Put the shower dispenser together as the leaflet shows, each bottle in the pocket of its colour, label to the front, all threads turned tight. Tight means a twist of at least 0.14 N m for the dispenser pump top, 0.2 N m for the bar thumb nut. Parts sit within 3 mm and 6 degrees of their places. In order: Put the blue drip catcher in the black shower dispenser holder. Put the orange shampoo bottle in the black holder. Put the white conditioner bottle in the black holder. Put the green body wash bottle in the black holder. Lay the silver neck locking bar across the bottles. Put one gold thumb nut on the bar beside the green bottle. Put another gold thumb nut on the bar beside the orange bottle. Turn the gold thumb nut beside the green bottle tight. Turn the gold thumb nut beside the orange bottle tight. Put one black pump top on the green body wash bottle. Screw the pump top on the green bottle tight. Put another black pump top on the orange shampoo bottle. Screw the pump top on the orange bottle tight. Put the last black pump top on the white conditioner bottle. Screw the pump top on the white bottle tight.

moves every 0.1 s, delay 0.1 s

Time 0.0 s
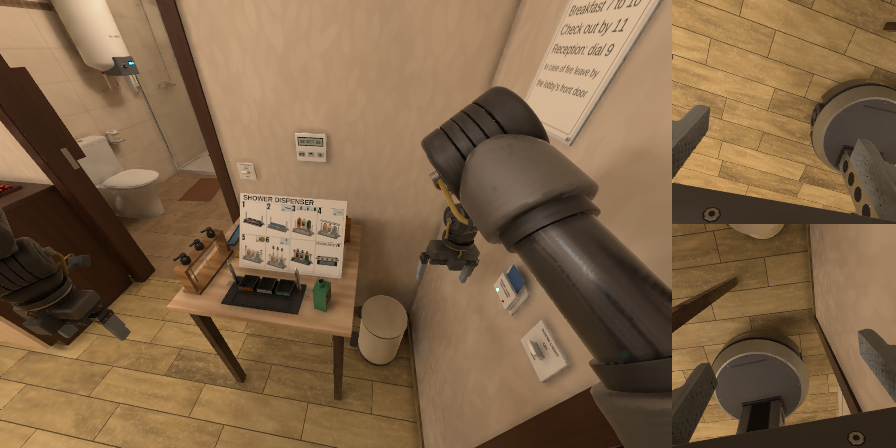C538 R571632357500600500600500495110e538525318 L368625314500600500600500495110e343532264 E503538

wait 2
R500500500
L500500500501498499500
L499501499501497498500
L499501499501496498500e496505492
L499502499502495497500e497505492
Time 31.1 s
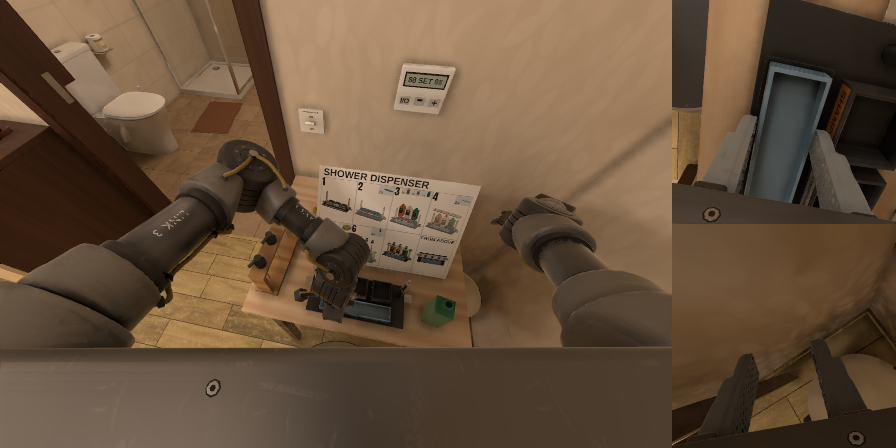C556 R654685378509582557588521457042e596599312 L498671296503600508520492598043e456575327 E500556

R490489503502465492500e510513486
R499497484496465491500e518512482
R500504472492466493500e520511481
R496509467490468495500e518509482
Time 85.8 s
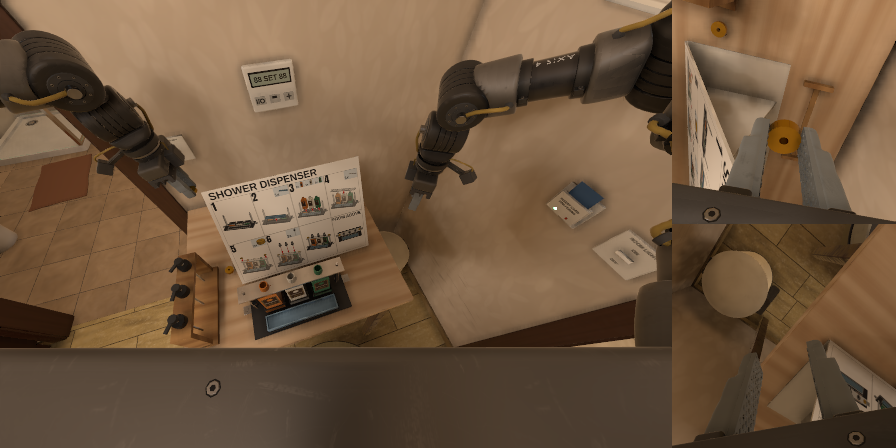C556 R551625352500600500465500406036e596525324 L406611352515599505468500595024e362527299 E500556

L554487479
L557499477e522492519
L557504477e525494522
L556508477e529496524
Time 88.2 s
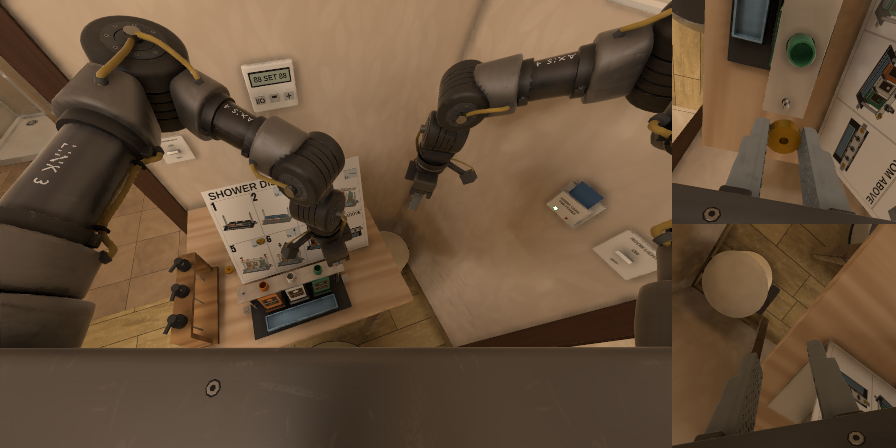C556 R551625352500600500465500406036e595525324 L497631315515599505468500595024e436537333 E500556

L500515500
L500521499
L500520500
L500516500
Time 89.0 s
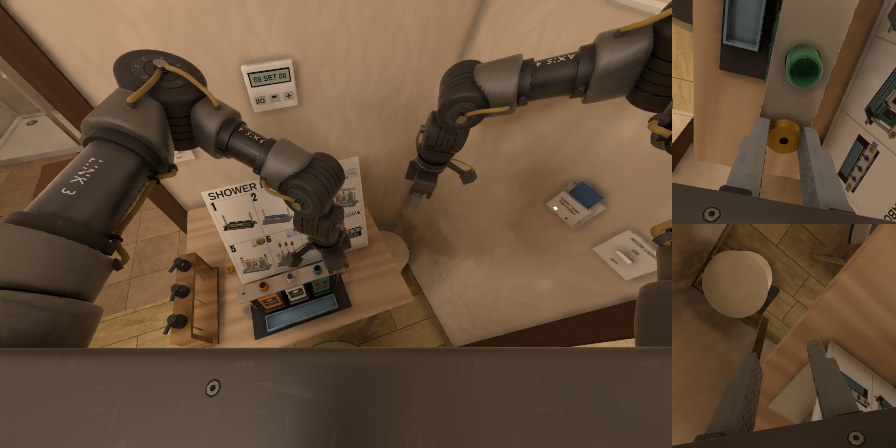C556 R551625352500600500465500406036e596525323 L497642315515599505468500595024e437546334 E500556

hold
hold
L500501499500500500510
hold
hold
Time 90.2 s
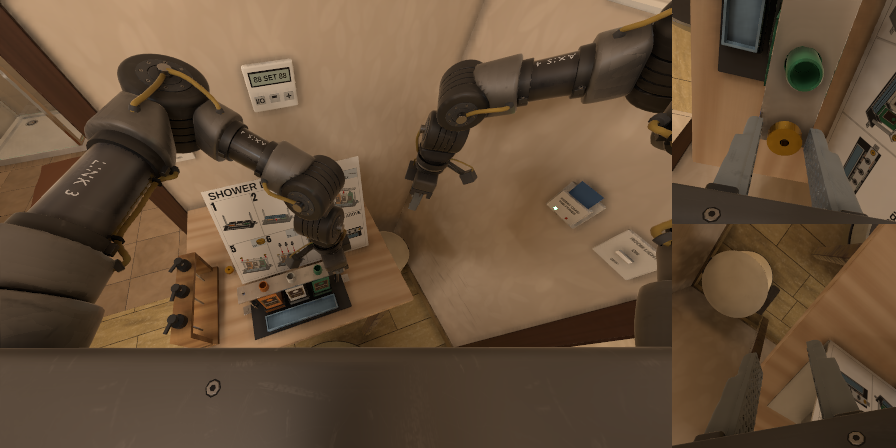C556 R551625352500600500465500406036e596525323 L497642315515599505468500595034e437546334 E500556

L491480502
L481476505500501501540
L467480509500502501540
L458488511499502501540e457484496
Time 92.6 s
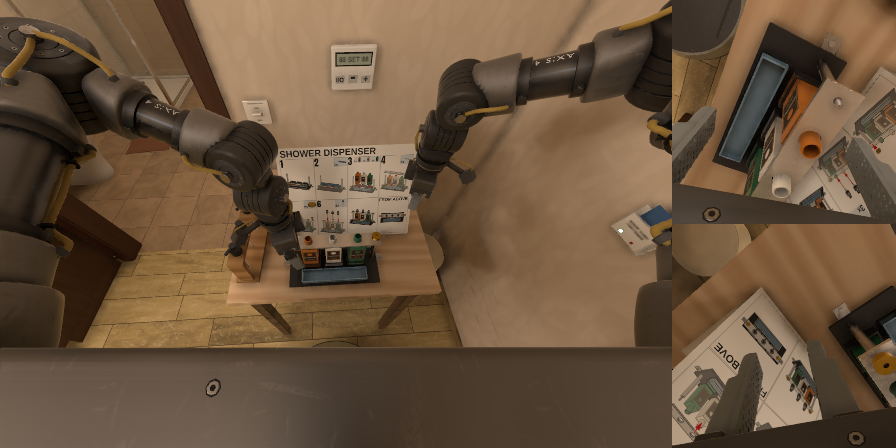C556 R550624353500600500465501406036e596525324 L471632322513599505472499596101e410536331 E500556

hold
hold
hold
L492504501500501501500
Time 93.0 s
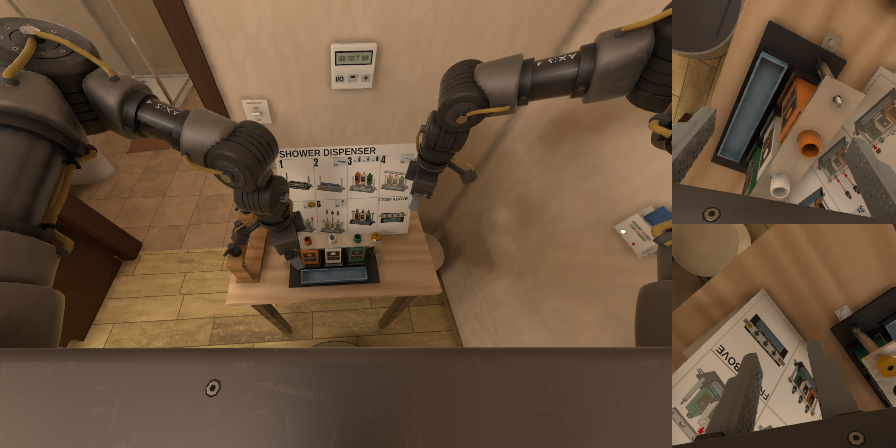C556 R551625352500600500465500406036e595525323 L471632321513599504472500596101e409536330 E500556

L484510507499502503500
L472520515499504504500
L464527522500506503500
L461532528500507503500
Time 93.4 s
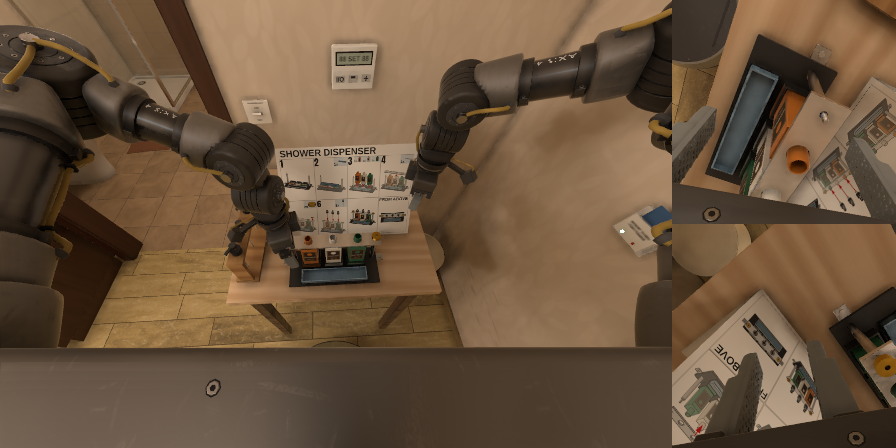C556 R551625352500600500465500406036e595525323 L466636324510599503475499597101e406539330 E500556

L463533533500508503500
L469533538500508503500
L476533542500507503500e498518500
L484532545500507503500e511517505
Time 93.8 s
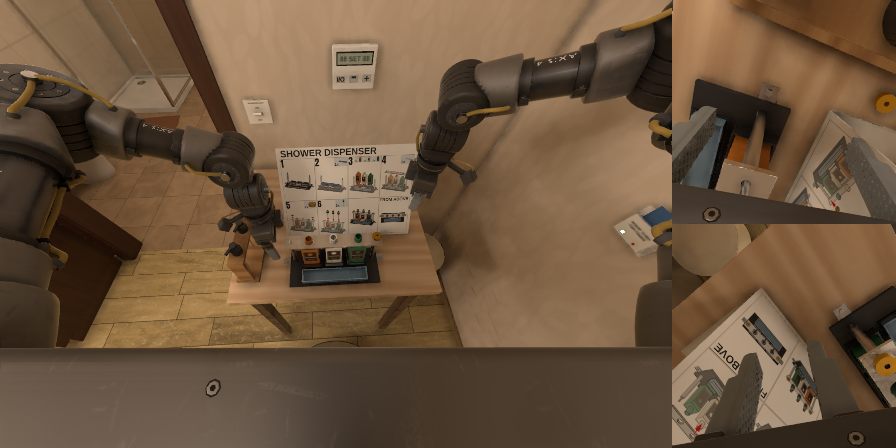C556 R551625352500600500465500406036e596525324 L452649337506600502485499599101e397548327 E500556

L489530545500506503500e519517507
L494523538500504503500e523514508
L497516526500502503500
L500507514500500502500
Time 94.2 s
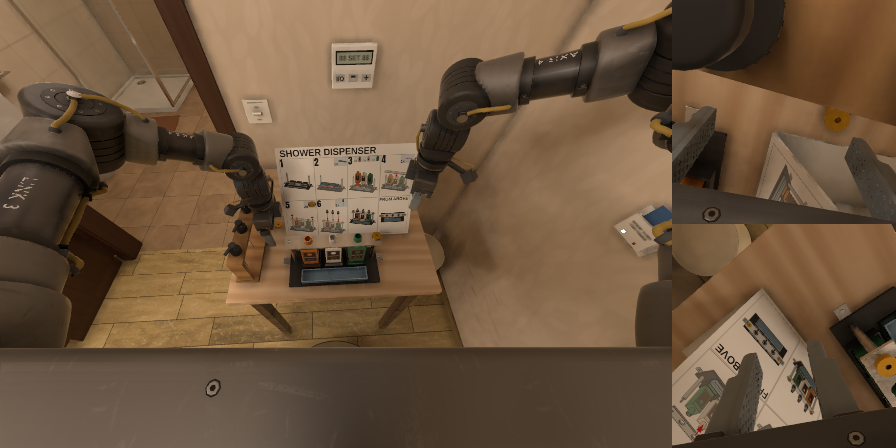C556 R551625352500600500465500407036e596525323 L447660353502600500493500600101e402554329 E500556

hold
hold
hold
hold
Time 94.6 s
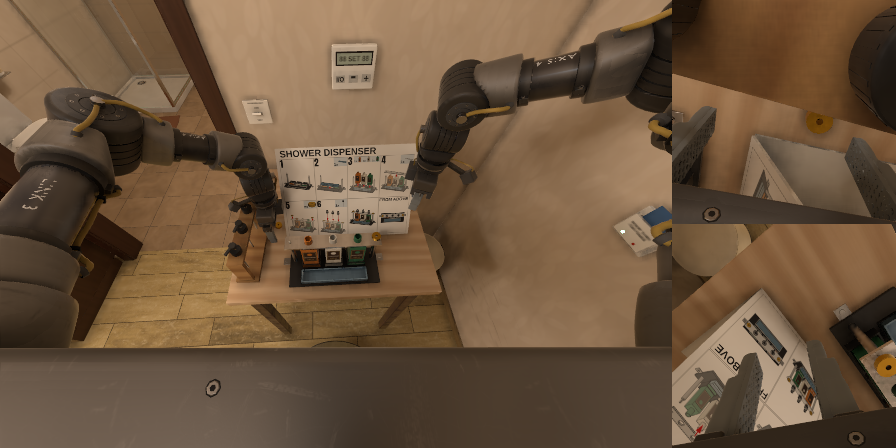C556 R551625352500600500465500406036e596525323 L446662357500600500493500600101e406555330 E500556

L500508501
L500516501
L500525500
L500527500
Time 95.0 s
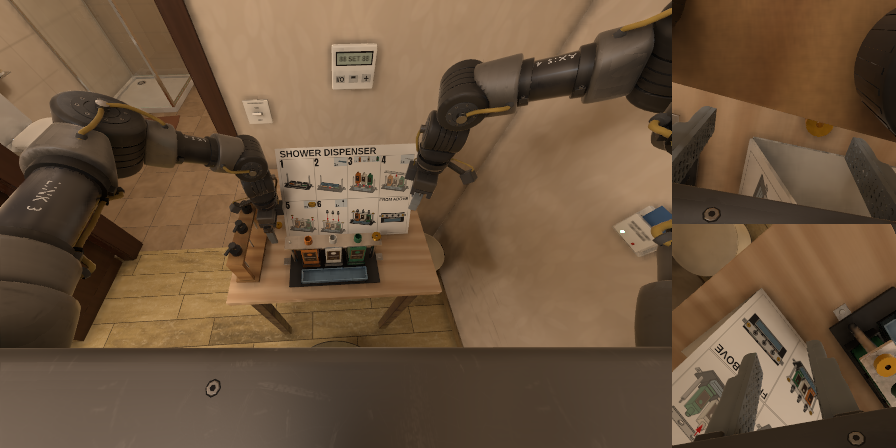C556 R551625352500600500465500406036e596525323 L446666357500600500493500600101e407559330 E500556

L500522500
L500513500
L500505500
hold
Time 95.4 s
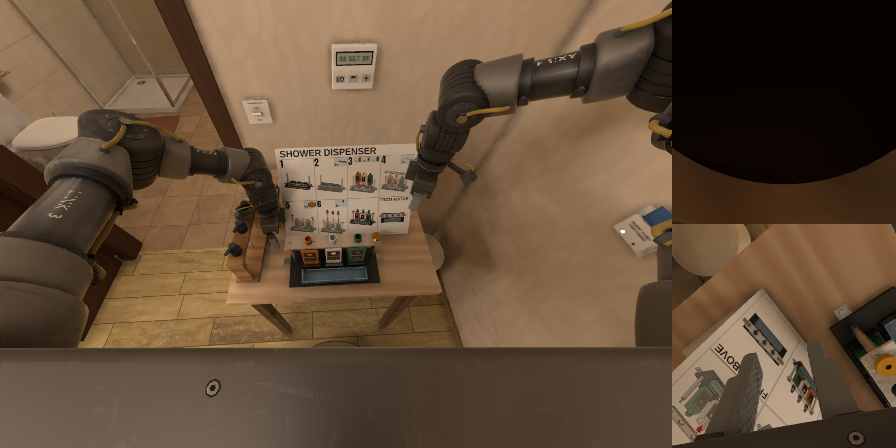C556 R551625352500600500465500406036e596525323 L447674357500600500493500600101e409564330 E500556

hold
L500500500500500500460
L500500500500500500460
L500500500500500500460
L500500500500500500460
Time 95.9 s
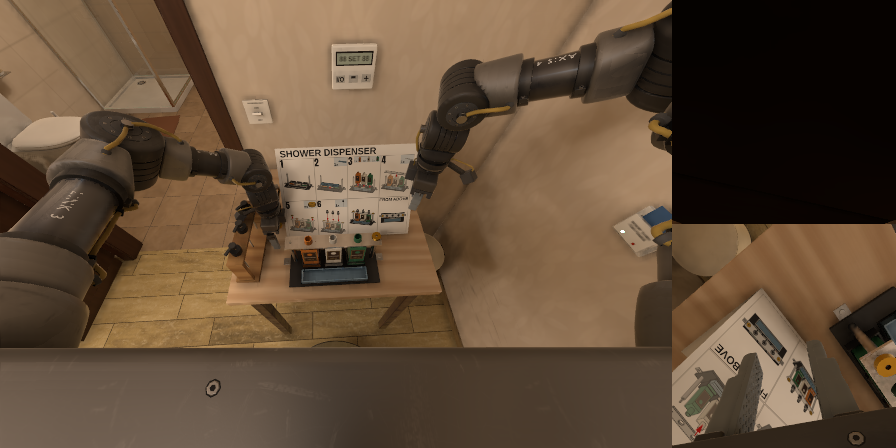C556 R551625352500600500465500406036e596525323 L446674357500600500493500600091e409564330 E500556

L500500499500500500460
L500500499500500500460
L500499500500500500460
L500499500500500500460
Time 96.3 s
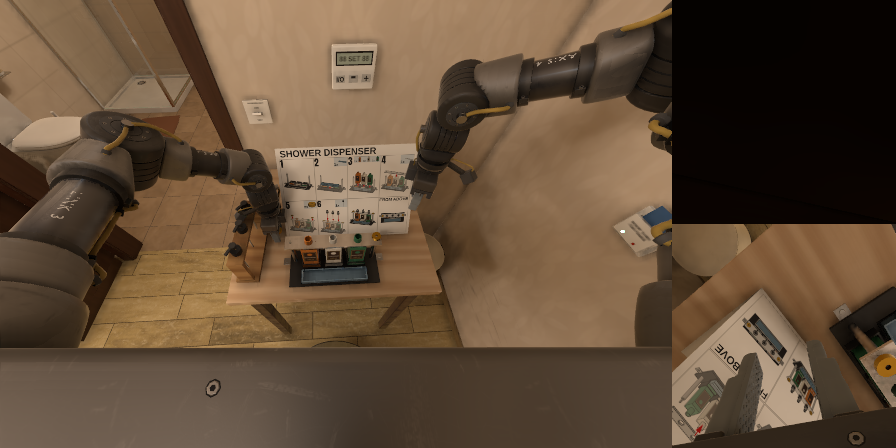C556 R551625352500600500465500406036e596525323 L446674357500600500493500600034e409564330 E500556

hold
hold
hold
hold
R497501497500494500497 L500492500
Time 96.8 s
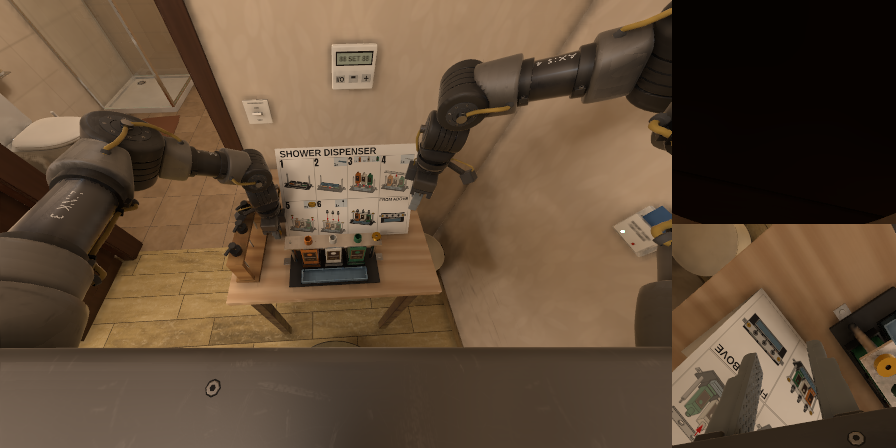C556 R551625352500600500465500406036e596525323 L446674357500600500493500600023e409564330 E500556

R493503494500487500497 L500483500
R486505490500477500500 L500466500
R481506487500469500500 L500454498
R478507484500464500500 L504449495500496500500
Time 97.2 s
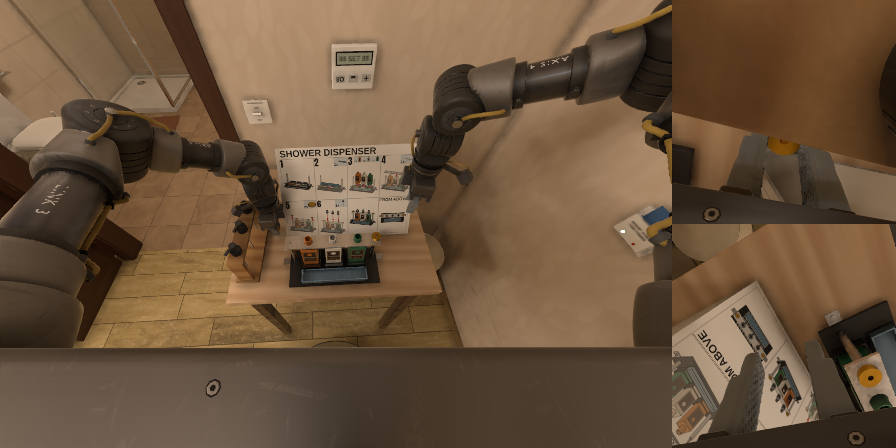C556 R546627349500600500491500400033e592525324 L447662357500600501493499600023e405556330 E500556

R478508484500462500500 L507455490499489500500
R478508483500462500500 L508468489499476500500
R478508484500461500500e479497505 L506481491499465500500
R477508484500461500500 L505489492500458500500
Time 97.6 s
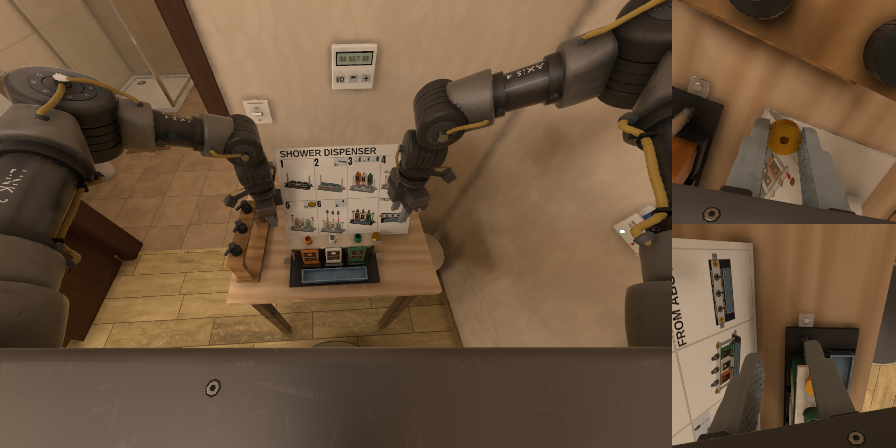C556 R538629344500600500536500407033e587525327 L449649354500600500472500596023e403548330 E500556

R476508484500462500500e486499504 L505492492500457500500e499500500
R477508484500463500500e477501505 L505491492500457500500
R479508484500464500500 L506491492500457500500
R483506488500471500500 L506491492500456500500
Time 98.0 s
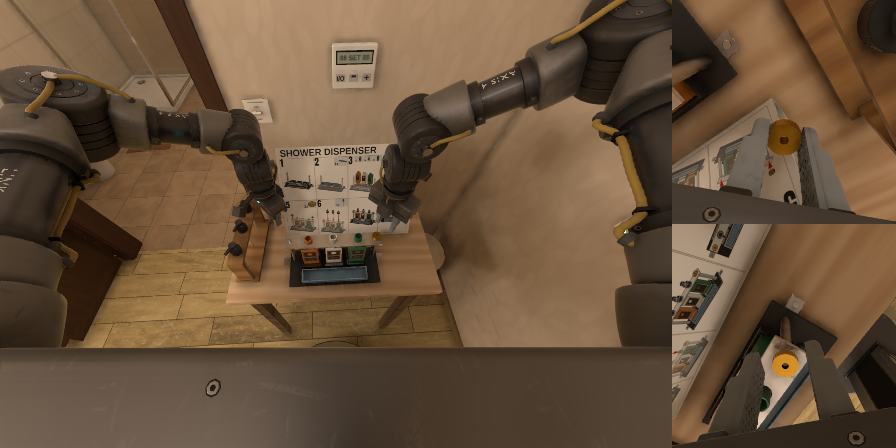C556 R528633337500600501581500441033e576525329 L451645351500600501420500560023e401548329 E500556

R488505491499480500500 L506493491499456500500
R494502496500489500500 L506493492499456500500
Re498499500 L507493491500457500500e504494501
L507493491500456501500e505490502
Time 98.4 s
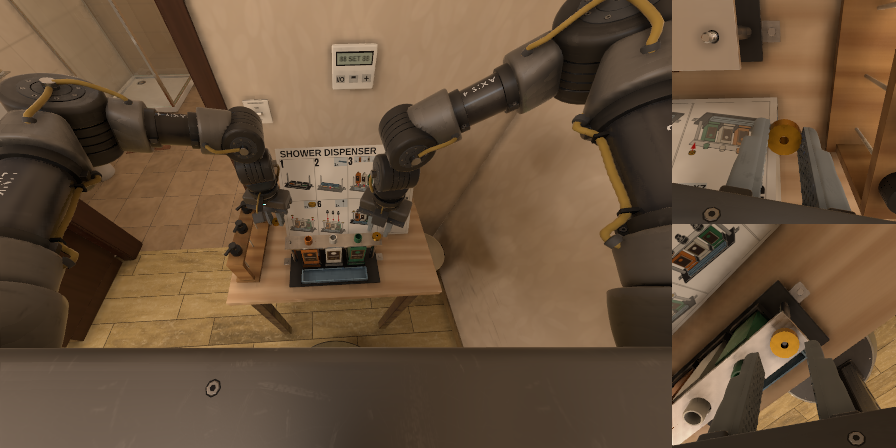C556 R525634335500600501591500458033e573525329 L454643347500600500400500505023e402549329 E500556

L507492490500457501500
L507493491500457500500e504494501
L506494491500457500500e504493501
L506493491499457500500e503494501
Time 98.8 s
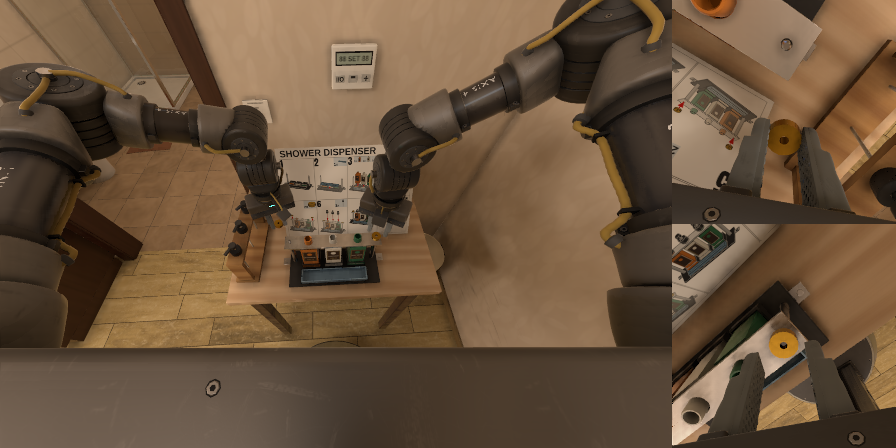C556 R525634335500600501591500458033e573525329 L456640344500600500414500449023e403546330 E500556

L507493490499456500500e505493501
L507493491500457500500e505489501
L507493491500457500500e504492501
L506493491500456500500e502498500
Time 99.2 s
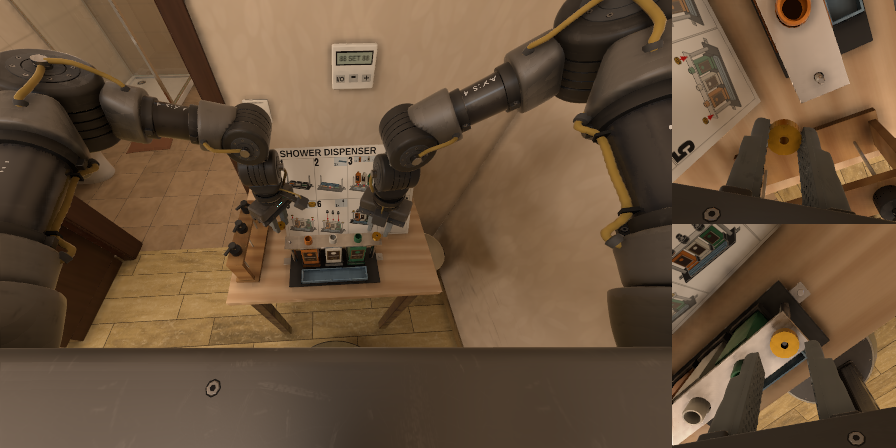C556 R525634335500600501591500458033e573525329 L459637340500600500456500410023e405543330 E500556

L506493491500456500500e506491501
L506494490500457500500e507490501
L507492491500457500500e505491501
L507495490499457500500e505495500
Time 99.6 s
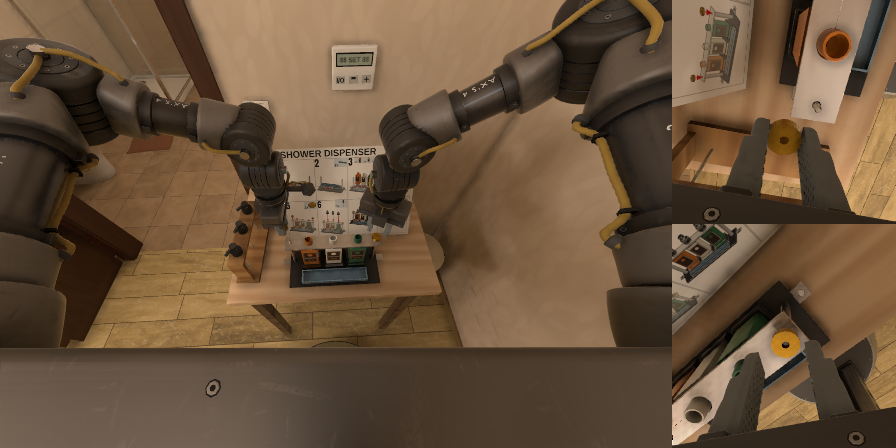C556 R525635335500600501591500458033e573525330 L461635337500600500514500401023e407541330 E500556

L507493491500457500500e506488500
L506493491500457500500e506490500
L506493491500458500500e504496501
L506495493500466500500e503499501
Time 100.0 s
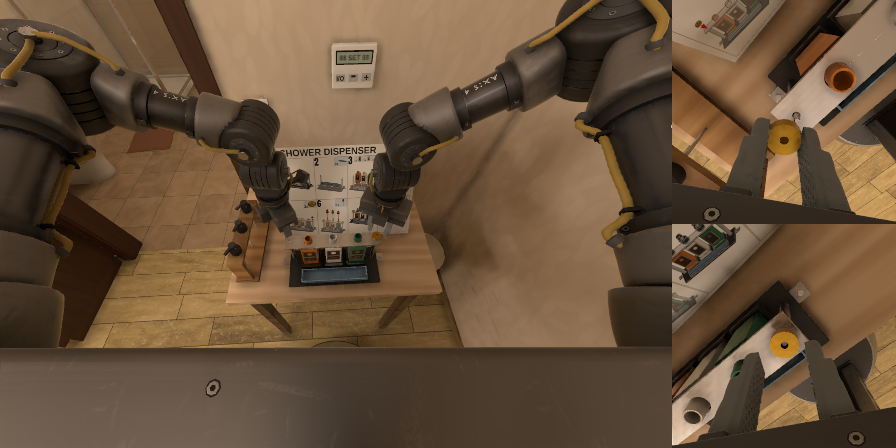C556 R525633335500600501591500458033e573524329 L463632334500600500560500420023e409537330 E500556

L504496495500475500500
L502498497500487500500
hold
L500500500500499500500
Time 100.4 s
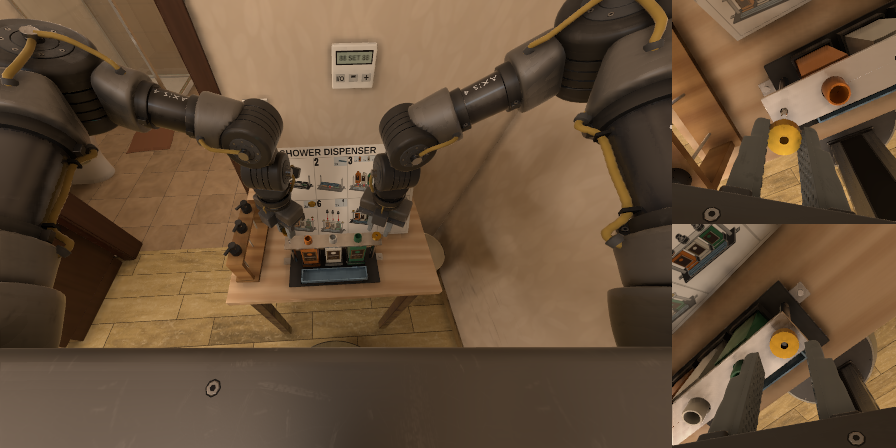C556 R525634335500600500591500458033e573525329 L465631332500600500581500441023e410536330 E500556

hold
hold
R500501500500496500500 L500507499
R500503500500490500500 L499514498
R500506500500482500500 L499520498
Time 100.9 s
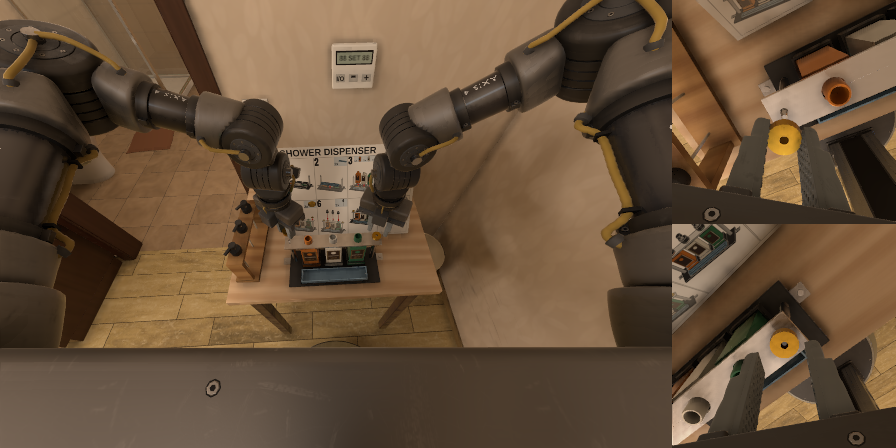C556 R525634335500600501591500459033e573525329 L465632332500600500581500441023e410537331 E500556

R500509500500477500500 L499521499
R500514499500480500500 L500517499
R500517499500488500500 L500512499
R500515500500495500500 L500507500
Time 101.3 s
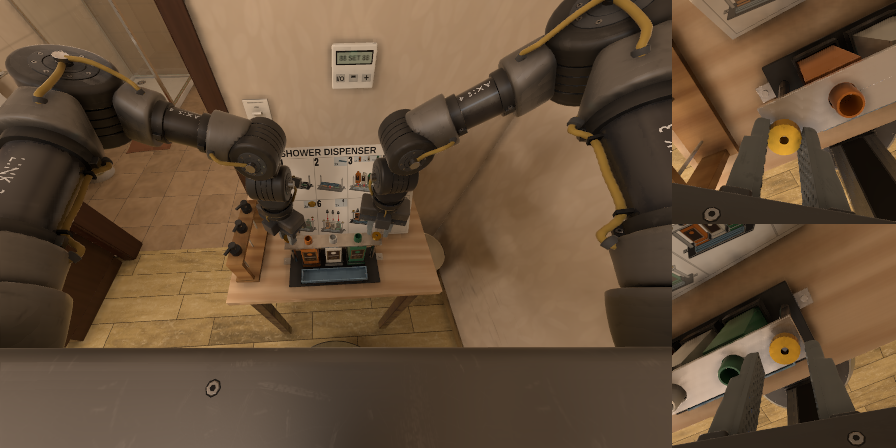C556 R525637334500600500599500484033e572527330 L464639331500600500581500441023e410543331 E500556

R500509500 L500506500
hold
hold
R500500500
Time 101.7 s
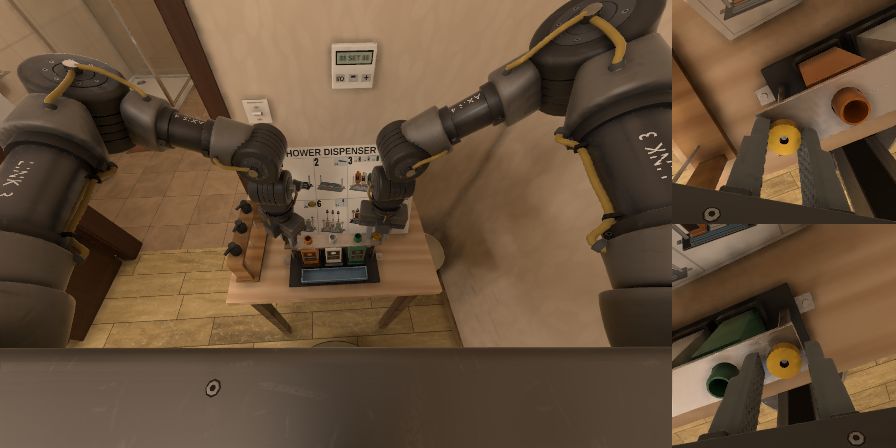C556 R525641335500600500599500488033e571530331 L464642331500600500581500441023e410545331 E500556

hold
hold
R500500500500500500467
hold
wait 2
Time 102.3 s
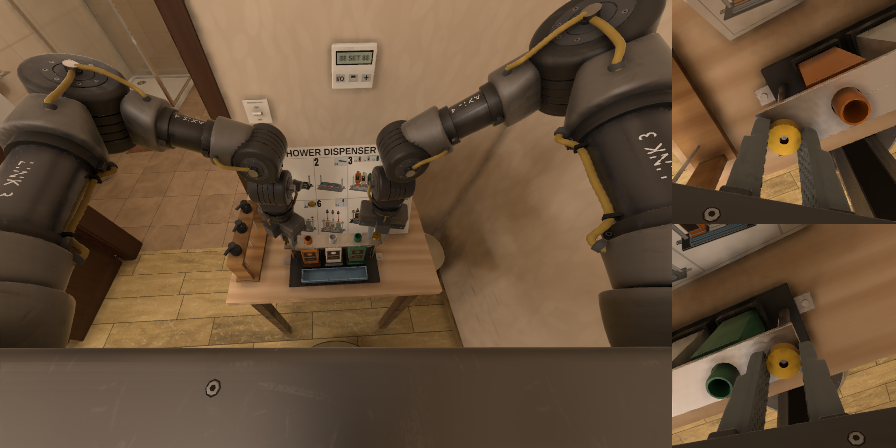C556 R525641335500600500599500488024e571530331 L464642332500600500581500441023e410545332 E500556

R500500500500512500500 L500501500500512500500
R500500500500534500500 L500501500500533500500
R500500500500553500500e505507501 L500501500500550500500e503493501
R500500500500560500500 L500501500500557500500
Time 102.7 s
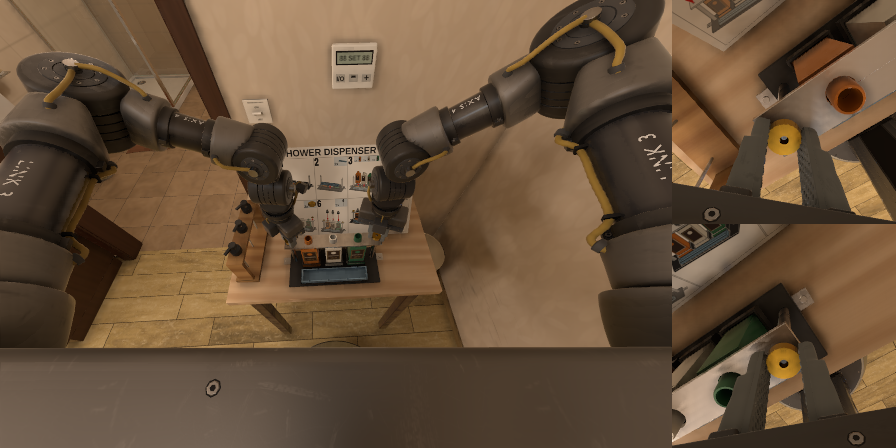C556 R525642335500600500588500452024e572532331 L464642332500600500555500417023e411544332 E500556

R500500500500562500500 L500501500500559500500
R500500500500561500500 L500501500500558500500e504493500
R500500500500562500500 L500501500500559500500
R500500500500562501500e505508501 L500501500500559500500e505491500
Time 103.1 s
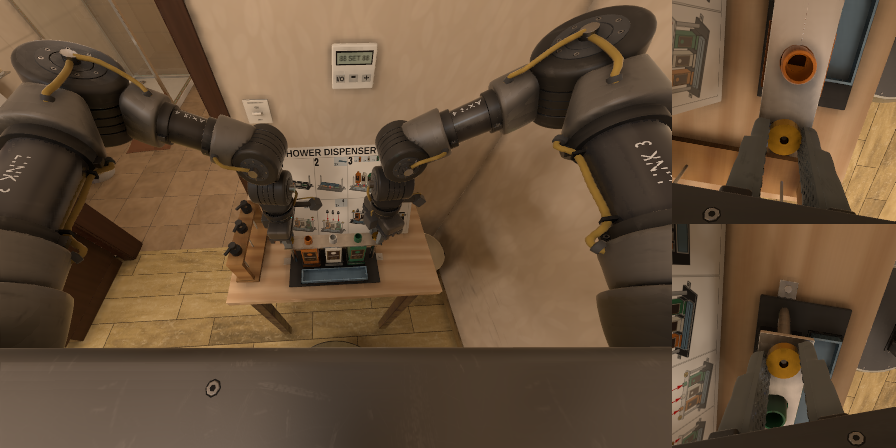C556 R525641335500600500534500406024e574535331 L464641332500600500490500401023e412542332 E500556

R500500500500562501500 L500501500500560500500
R500500500500562500500 L500501500500559500500
R500500500500562500500 L500501500500558500500e504492500
R500500500500562500500 L500501500500559500500
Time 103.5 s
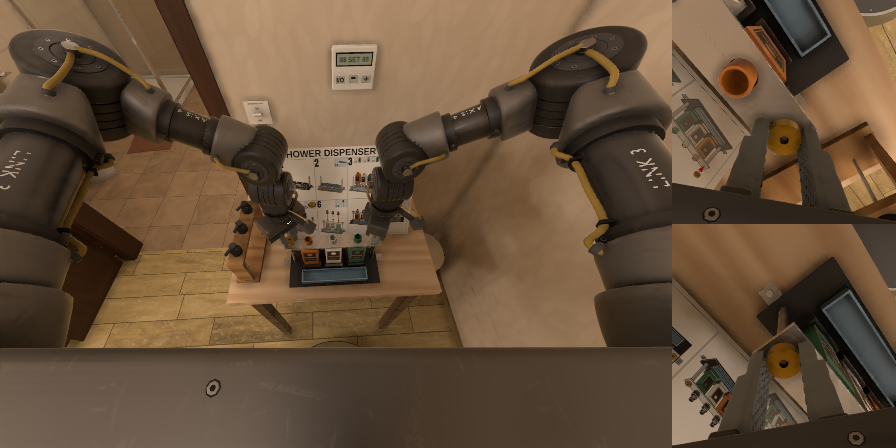C556 R525642335500600500453500412024e576539332 L464642332500600500422500438023e413540332 E500556

R500500499500561500500 L500501500500559500500
R500500499500562500500e504508499 L500501500500559500500e506492500
R500500499500561500500 L500501500500558500500
R500500499500562500500 L500502500500559500500
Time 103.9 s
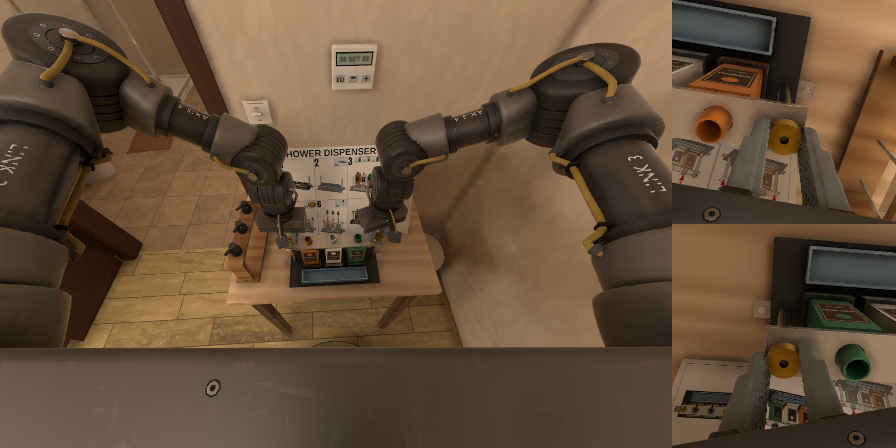C556 R525642335500600500403500476024e578543332 L464642332500600500401500512023e415536331 E500556

R500500499500561500500 L500502500500558500500e501500500
R500500499500562500500 L500502500500559500500e499504501
R499500499500562500500 L500502499500559500500
R499500499500562500500e502506500 L500502499500558500500e501501500
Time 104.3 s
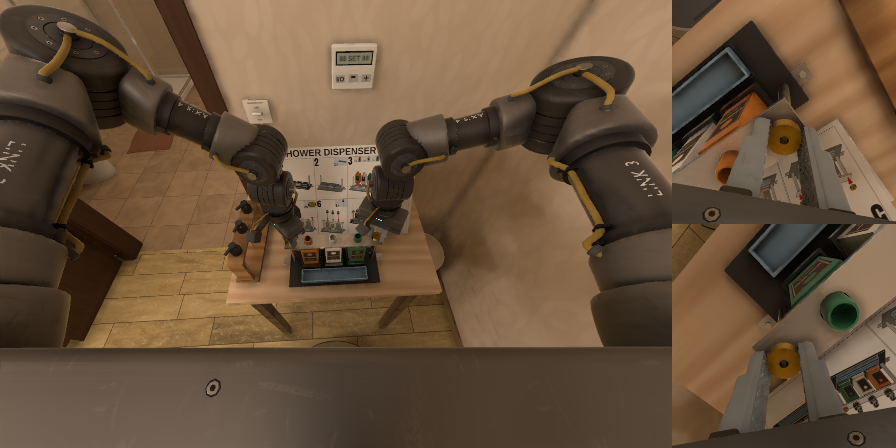C556 R525643335501600500423500563024e580548332 L464643332500600500447500585023e416535331 E500556

R499500499500562501500e501496500 L500502499500559500500
R499500499500562501500 L500502499500559500500e499503500
R499500499500562500500 L500502499500559500500
R499500499500562500500e500503500 L500502499500559500500
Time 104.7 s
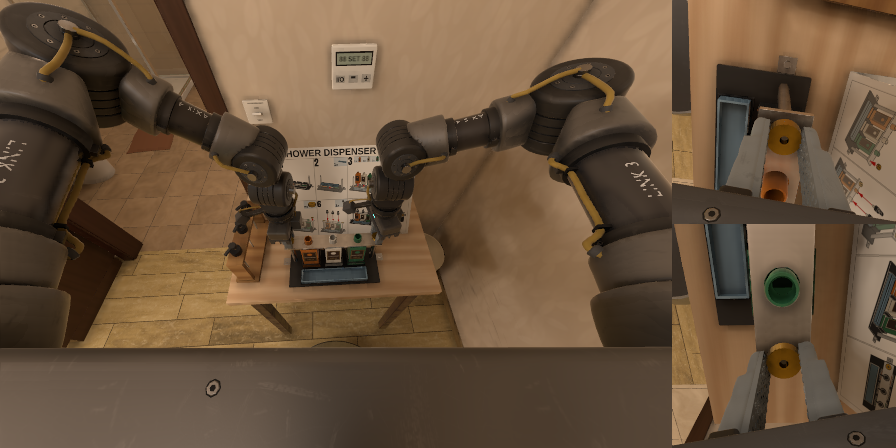C556 R525642335500600500484500599024e580547332 L464642332500600500512500599023e417534331 E500556

R499500500500562501500e498496501 L500502499500559500500e499502500
R499500500500562501500 L500502499500559500500
R499500500500562500500e501503500 L500502500500559500500
R499500500500561500500 L500502500500559500500
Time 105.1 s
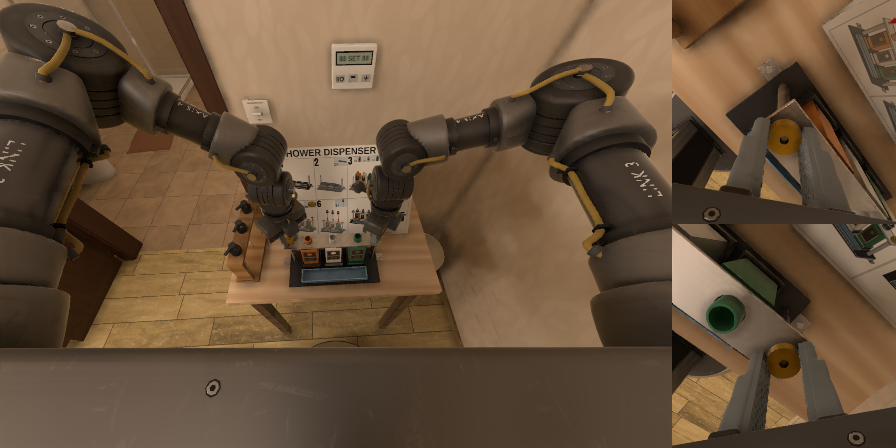C556 R526642335500600500570500571024e580547332 L465642332500600500585500553023e417534331 E500556

R499500500500549501500 L500502500500547500500
R499500500500528501500 L500502500500526500500
hold
hold
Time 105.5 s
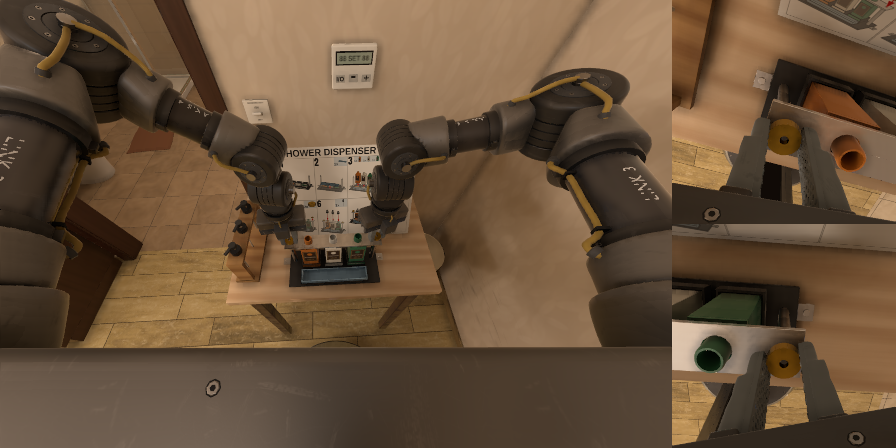C556 R525642335500600500594500533024e581549332 L464642332500600500599500513023e418532331 E500556

hold
R499500500500500500510 L500502500500500500510
R499500500500500500508 L500502500500500500509
hold
hold
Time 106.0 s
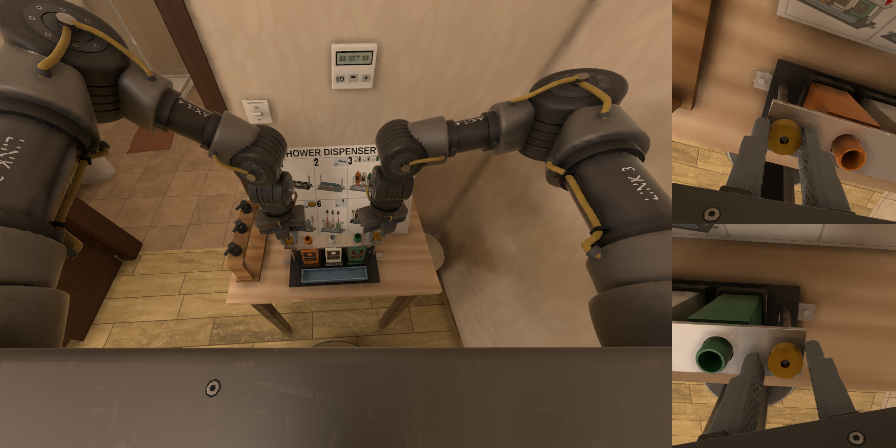C556 R525642335500600500594500533034e580550332 L464642332500600500599500512025e418532331 E500556

R501500500 L500500500500499500500
hold
R500500499500487500500 L500499499500487500500
R500500500500465500500e497493500 L500499500500466500500
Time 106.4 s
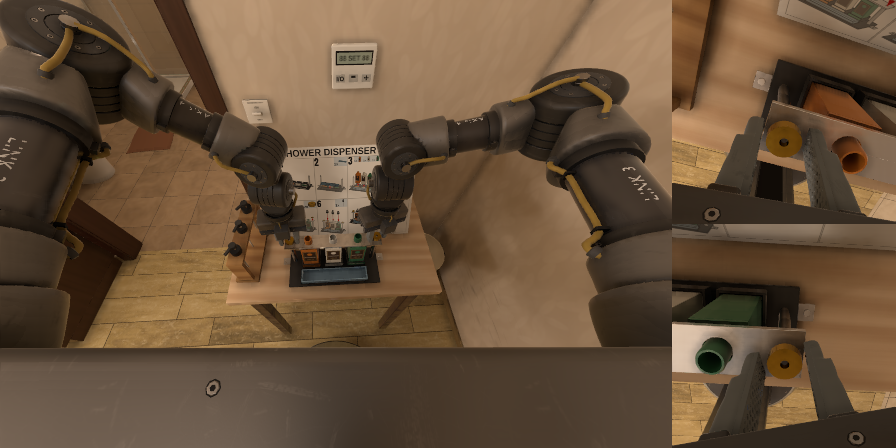C556 R525642335500600500594500533032e581550331 L464643331500600500599500513032e418533331 E500556

R500500500500448500500 L500500500500448500500
R500500500500441500500 L500500500500440500500
R500500500500439500500e496492500 L500500500500438500500
R500500500500438500500 L501499500500438500500
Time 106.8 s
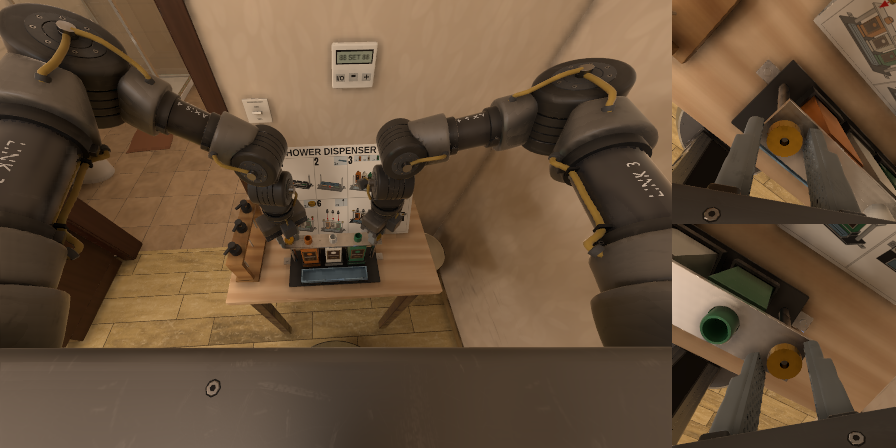C556 R525641334500600500552500585032e580546332 L465642331500600500569500573032e415536331 E500556

R500500500500439500500e495489501 L500500500500438500500
R500499500500439500500 L500499500500438500500
R500500500500439500500 L500500500500438500500
R500501499500439500500 L500501499500439500500
